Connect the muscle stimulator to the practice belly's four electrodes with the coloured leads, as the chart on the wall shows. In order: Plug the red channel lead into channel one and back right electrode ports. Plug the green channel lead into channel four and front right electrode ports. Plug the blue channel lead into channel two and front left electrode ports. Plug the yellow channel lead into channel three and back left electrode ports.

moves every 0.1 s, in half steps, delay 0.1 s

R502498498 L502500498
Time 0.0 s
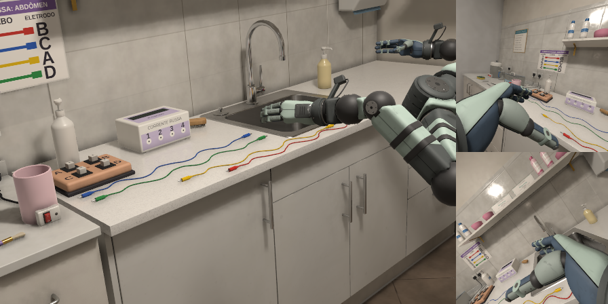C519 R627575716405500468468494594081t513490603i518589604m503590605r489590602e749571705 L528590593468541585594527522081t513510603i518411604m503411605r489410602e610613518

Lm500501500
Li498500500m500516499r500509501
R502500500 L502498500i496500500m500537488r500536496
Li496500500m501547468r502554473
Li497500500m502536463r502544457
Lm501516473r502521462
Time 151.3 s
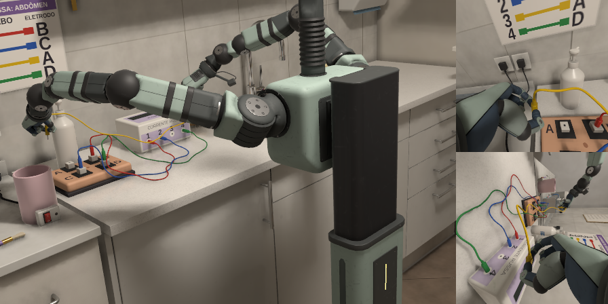C519 R458608719461581543426500433002t515528590i518547591m506538552r491537546e557543694 L363602639519581555593502464002t515471590i516452592m505462553r492464547e440561566

R496518497504500503500 L512504515506500499500
R485540494507502507500 L518514532512500499500
R475568491511502509500t502509497 L525528553518500498500
R467578490514504512500 L530536565520500500500
R466586488516504512500t502510496i500489493 L527548557518502500500
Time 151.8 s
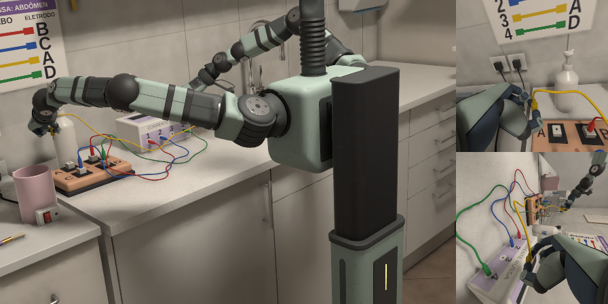C519 R455616718458578547425500434002t515528590i518547591m506538552r491537546e554546695 L366605645520577561593504465002t515471590i516452592m505462553r492464547e439564565

R469584490516504512500 L521556538514502498500
R479576494511502509500t502509496i500490493 L512564519508500499500t501490496i501511493
R488560499505500505500i502490494 L505560505t501491496i501510493
R491540507 L504550500
R493522511 L504534500
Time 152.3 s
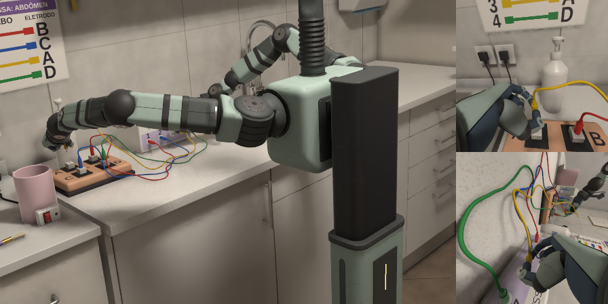C519 R447636716453569555424500435002t516528591i517547591m506538552r491537546e544559695 L369620655521570568593506464001t515471590i519452592m505462553r492464547e436573566

R497508508i502491494 L504516500
hold
hold
hold
hold
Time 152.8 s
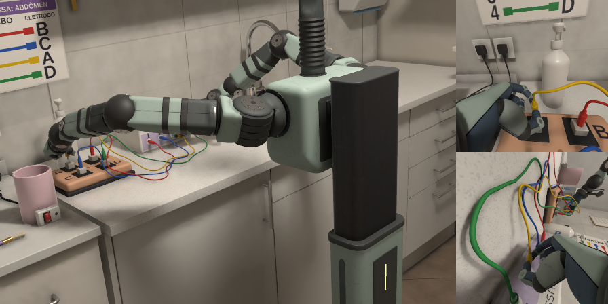C519 R446639718453569555424500435003t516527591i516547591m506538552r491537546e542563696 L369625655521570568593506464001t515471590i520453591m505462553r492464547e436576567

R502498500
hold
R502498500
Lt503491496
hold
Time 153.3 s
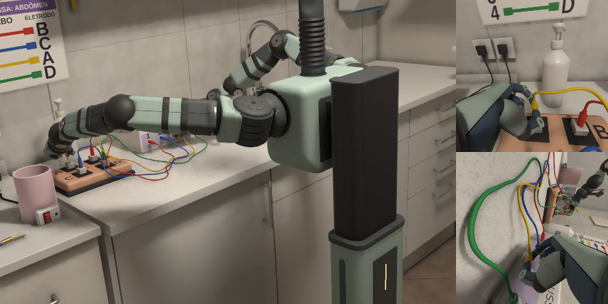C519 R446639718453569555424500435003t516527591i516547591m506538552r491537546e542563696 L369625655521570568593506464001t515471590i520453591m505462553r492464547e436576567

hold
hold
R502498500500496500500 L504498500498500498500
R502496502500490500500 L504500498492500497500
R502496504502484500500 L504502498487500494500
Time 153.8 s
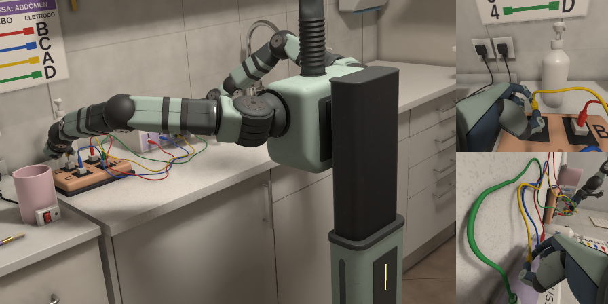C519 R445639718452569554425500434003t516527591i516547591m506538552r491537546e542563696 L369625655522571567593505464001t516471590i520453591m505462553r492464547e436575567

R502498502502480500500t500510495 L506502499485500494500
R500498504500482500500 L506504499487500494500
R500498504500488500500 L506504499492500497500
R498498504 L504506498
R498498502 L504504498
